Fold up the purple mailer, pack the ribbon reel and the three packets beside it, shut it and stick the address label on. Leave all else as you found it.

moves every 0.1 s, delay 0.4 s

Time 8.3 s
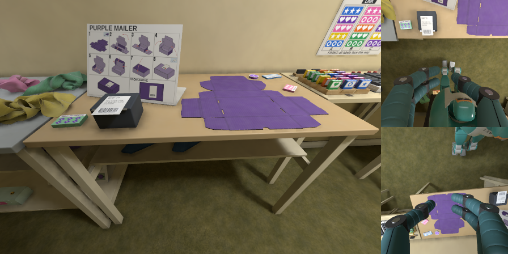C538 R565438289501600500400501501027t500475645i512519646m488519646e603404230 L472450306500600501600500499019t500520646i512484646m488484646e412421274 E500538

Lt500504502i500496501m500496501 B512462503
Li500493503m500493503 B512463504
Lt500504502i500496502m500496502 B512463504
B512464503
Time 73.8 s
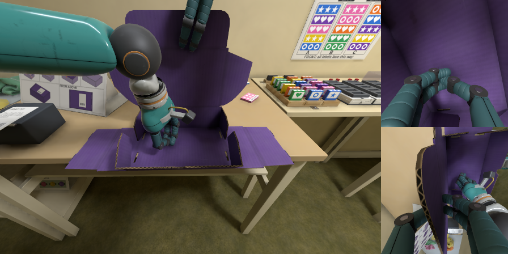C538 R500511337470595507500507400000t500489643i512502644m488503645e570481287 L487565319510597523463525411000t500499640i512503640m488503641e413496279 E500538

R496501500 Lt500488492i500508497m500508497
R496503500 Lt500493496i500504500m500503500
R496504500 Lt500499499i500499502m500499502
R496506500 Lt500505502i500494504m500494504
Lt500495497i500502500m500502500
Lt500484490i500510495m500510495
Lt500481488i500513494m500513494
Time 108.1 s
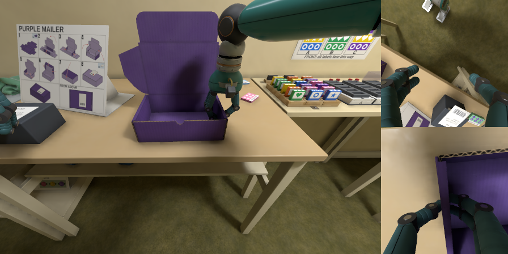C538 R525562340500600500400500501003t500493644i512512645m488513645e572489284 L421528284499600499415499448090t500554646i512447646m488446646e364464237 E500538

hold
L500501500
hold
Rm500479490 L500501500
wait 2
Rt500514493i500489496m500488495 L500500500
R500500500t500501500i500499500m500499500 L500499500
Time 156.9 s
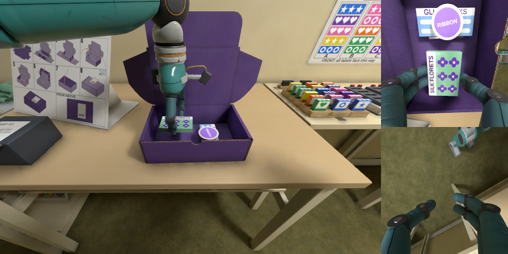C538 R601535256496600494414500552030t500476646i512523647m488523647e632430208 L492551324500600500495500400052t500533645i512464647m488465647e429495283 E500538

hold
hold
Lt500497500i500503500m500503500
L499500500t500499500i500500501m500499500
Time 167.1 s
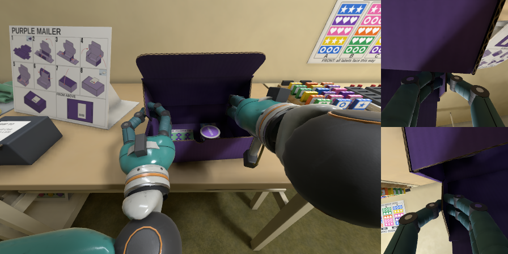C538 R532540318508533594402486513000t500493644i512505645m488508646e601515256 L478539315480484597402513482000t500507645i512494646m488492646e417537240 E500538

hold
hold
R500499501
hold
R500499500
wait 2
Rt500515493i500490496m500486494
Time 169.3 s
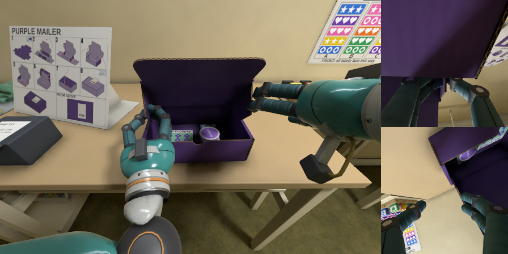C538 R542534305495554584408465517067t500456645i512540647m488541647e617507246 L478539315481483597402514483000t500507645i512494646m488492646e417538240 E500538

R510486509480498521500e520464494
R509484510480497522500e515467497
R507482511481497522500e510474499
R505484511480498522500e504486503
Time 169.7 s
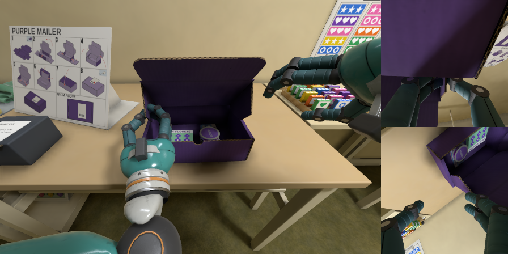C538 R548530306478568570418448524074t500454645i512544647m488545647e626505233 L478539315481483597402514483000t500507645i512493646m488492646e417538240 E500538

R504481511480498521500e498496508
R501483511479498521500e493504513
R497483511478498521500
R493483511477499519500
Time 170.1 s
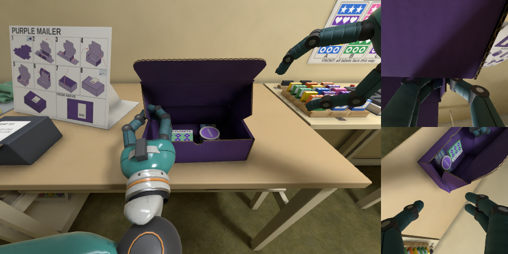C538 R552523310452574548437433540074t500454645i512545647m488545647e633491231 L478539315481483597402514483000t500507645i512493646m488492646e417538240 E500538

R488484512477500517500
R482485512475502515500
R476486512473503512500
R468487512473503507500
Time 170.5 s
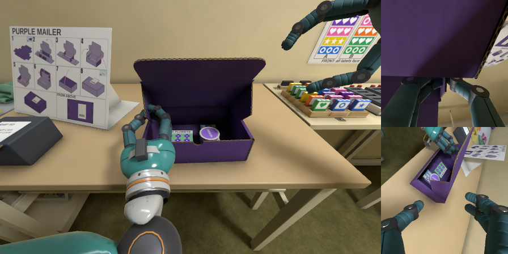C538 R551515315429566524458433561074t500454645i512545647m488545647e630492237 L478540315480483597402514483000t500507645i512493646m488492646e417538240 E500538

R462489512472504503500
R456491511472505499500
R452494510472505496500
R452497508472505495500
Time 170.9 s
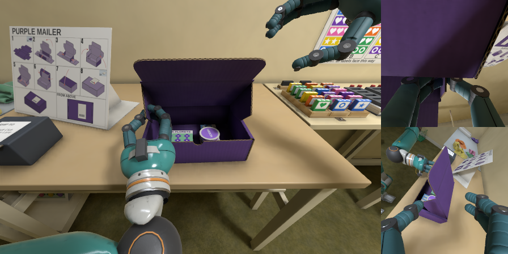C538 R542508320416554503473454585074t500454645i512545647m488545647e622494250 L478540315480483597402514483000t500507645i512493646m488492646e417538240 E500538

R454501506472505494500
R457507504473505494500
R459511502473505494500
R462515500472505494500
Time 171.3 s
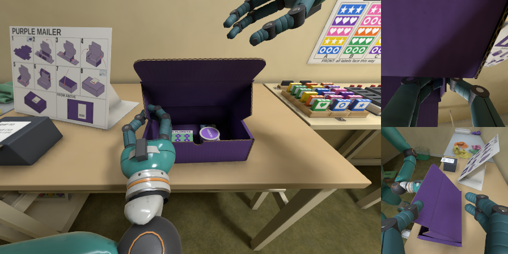C538 R522504324417553485479495598074t500454645i512545647m488545647e607491267 L478540315480483597403514483000t500507645i512493646m488492646e418538240 E500538

R465518498473504494500e463500513
R471519497476504495500
R479516497482503496500
R489509498491502498500
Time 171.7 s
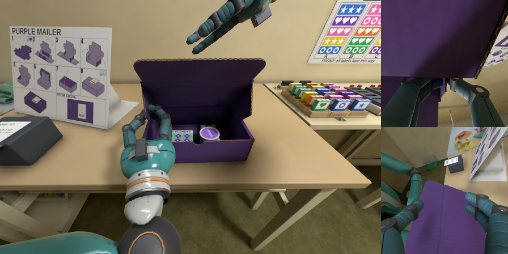C538 R506507326419551470487533593074t500454645i512545647m488545647e589489279 L478540315480483597402514483000t500507645i512493646m488492646e418538240 E500538

hold
hold
R500500500500500500500
R500502499
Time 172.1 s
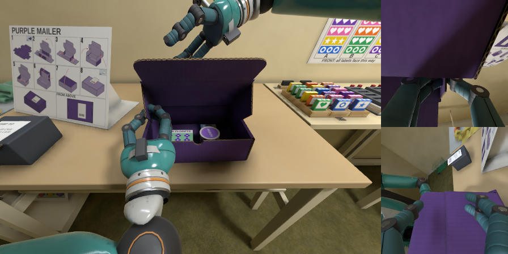C538 R492515324421543457495566575074t500454645i512545647m488545647e574490283 L478539315480483597402514483000t500507645i512493646m488492646e418538240 E500538

R501506493502501501500
R503510488504502500500
R503511486507501499500
R501510487510499499500
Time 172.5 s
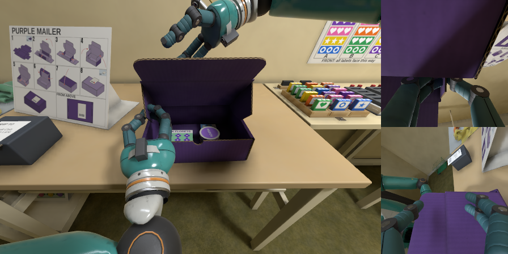C538 R492515324421543457496567574074t500454645i512545647m488545647e574490283 L478539315480483597402514483000t500507645i512493646m488492646e417538240 E500538

R500509490515498497500
R500508493518497495500
R500509495518496493500
R499512497518495491500t500502501
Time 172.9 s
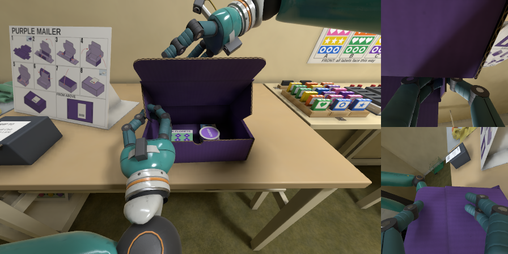C538 R493518319420546461497562578074t500454645i512545647m488545647e580494280 L478539315481483597402514483000t500507645i512493646m488492646e417538240 E500538

R499513500517496488500t500504501
R499514503516496486500e498483507
R498515506513496485500t500507501e490481509
R498512507509497486500t500507500
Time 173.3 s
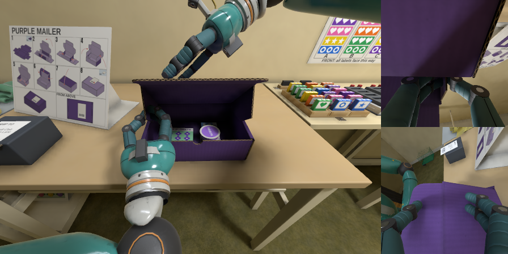C538 R493522316425559470497542591077t500451645i512545647m488545647e586494278 L478540315481483597402514483000t500507645i512493646m488493646e417538240 E500538

R500501501507499494500t500508500
R502492494503501503500
R503487492495501506500t500506500
R502488495490501504500
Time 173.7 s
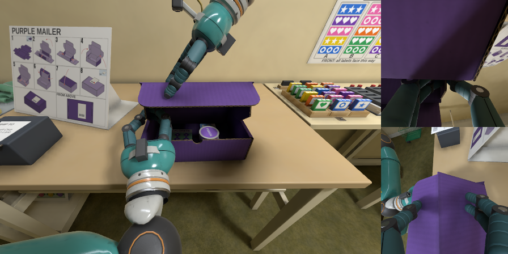C538 R492527318442579481496520598077t500451646i512545647m488545647e585487281 L477540315480483597402514483000t500507645i512493646m488493646e418538240 E500538

R500492499493501502500t500501500
Rt500499500
Rt500498500
Rt500497500
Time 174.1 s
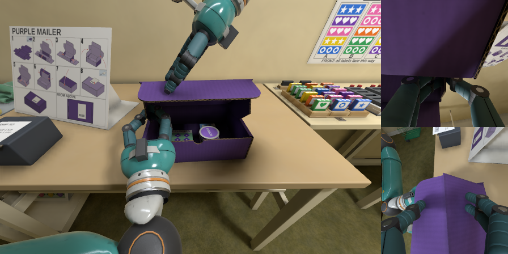C538 R493523316440577480496522597070t500458646i512545647m488545647e586486281 L478540315480483597402514483000t500507645i512493646m488492646e417538240 E500538

Rt500497500
Rt500497500
R500501499t500497500
R500502499
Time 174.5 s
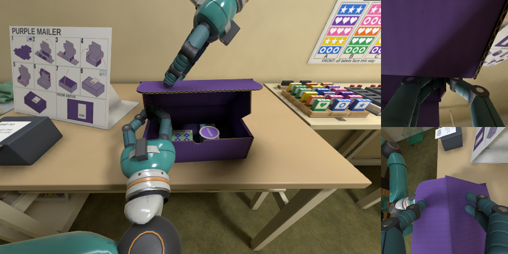C538 R493522315439576478497526597070t500458646i512545647m488545647e586486281 L478540315480483597402514483000t500507645i512493646m488492646e418538240 E500538

Rt500498500
hold
hold
Lt500479488i500515492m500517492
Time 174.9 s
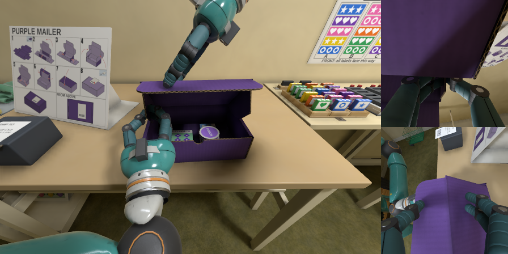C538 R493522315439576478497526597073t500455646i512545647m488545647e586486281 L478540315480483597402514483000t500507645i512493646m488492646e418538240 E500538

Rt500499500 Lt500494497i500505498m500505498
Lt500501500i500499500m500499500
Lt500502500i500498500m500498500
Lt500502500i500496500m500497500
Lt500503499i500495500m500496500
Lt500509499i500491500m500492500
Lt500510499
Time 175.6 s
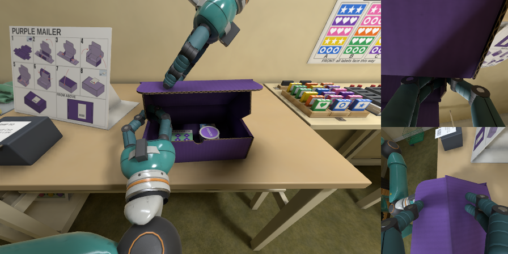C538 R493522315439576478497526597074t500454645i512545647m488545647e586486281 L478540315480483597402514483000t500508645i512493646m488492646e418538240 E500538

Lt500508500
Lt500502500
Rt500501500
L500500499
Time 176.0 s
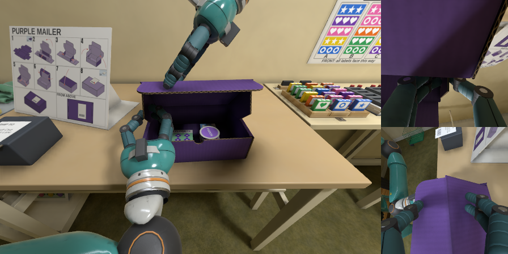C538 R493523315439576478497526597075t500453645i512545647m488545647e586486281 L477540315480483597403514482007t500512645i512489646m488488646e418538240 E500538

L500500496
L501502485499501499500
L499504475497502495500e493504487
L489504471493503487500e480501482
L478502475488505481500
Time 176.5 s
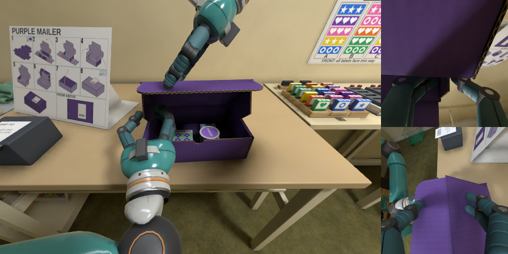C538 R493523315439576478497526597075t500453645i512545647m488545647e586486281 L478540315480484597403514482020t500520645i512483646m488482646e418538240 E500538

Rt500501500 L472501485486506477500
L472501495485506475500
L477501503485507474500e460478492
L483502507485507474500e463475498
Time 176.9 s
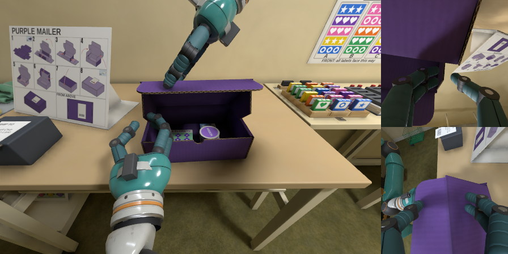C538 R493522315439576477497526596074t500453645i512545647m488545647e586486281 L477541307482488598403519484020t500520645i512482646m488482646e413539234 E500538

L487503510485507475500e467474500
L490504512485507475500e469472501
L493504514485507474500e472470503
L496505515485507475500e475470504
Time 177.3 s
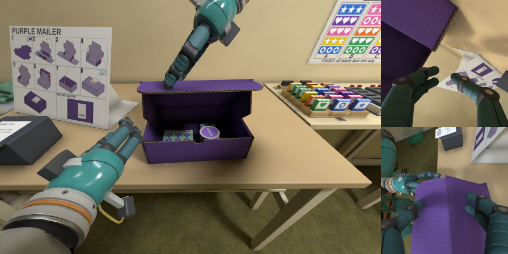C538 R493522315439576478497526597074t500454645i512545647m488545647e586486281 L465542302495519598416553486020t500520645i512482646m488482646e395532228 E500538

Rt500502500 L499507516485507475500e480471505
L502509517485507474500e485475507
L509512517485507475500
L516517515487506479500
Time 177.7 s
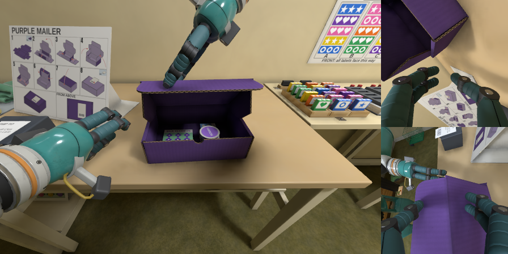C538 R493522315439576478497526597074t500453645i512545647m488545647e586486281 L461544307517539591439577479020t500520645i512482646m488482646e381519228 E500538

L519513511492504487500
L517511505496502494500
L510506501499501498500t500500501
hold
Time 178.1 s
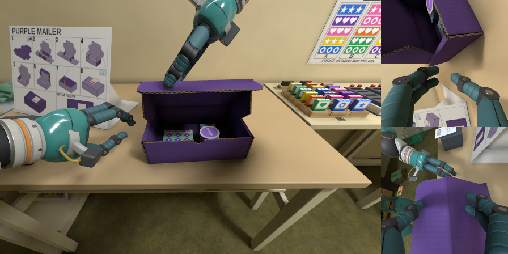C538 R493522315439576477497526596074t500454645i512545647m488545647e586486281 L464548314543547577468588464020t500520645i512482646m488482646e375510231 E500538

Li500499501
Rt500500501
L501501500
L501503500
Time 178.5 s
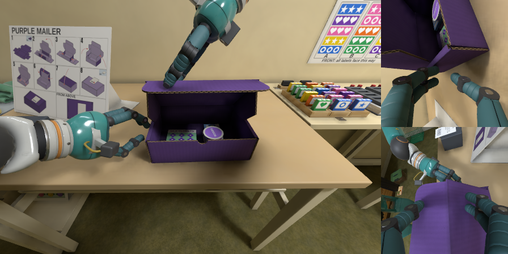C538 R493522315439576478497526597073t500455645i512545647m488545647e586486281 L471553317552547571478588458020t500520645i512483646m488482646e378512235 E500538

L500505500i500499500
L500505500i500499500
Rt500499500 L500504500
Rt500499499
hold
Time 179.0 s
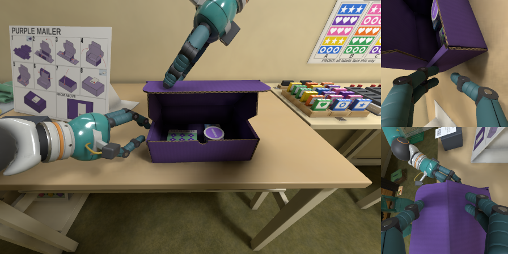C538 R493522315439576478497526597073t500454646i512545647m488545647e586486281 L471553317552547571478588458020t500520646i512482647m488482646e379513235 E500538

hold
hold
L500502500
L500505500
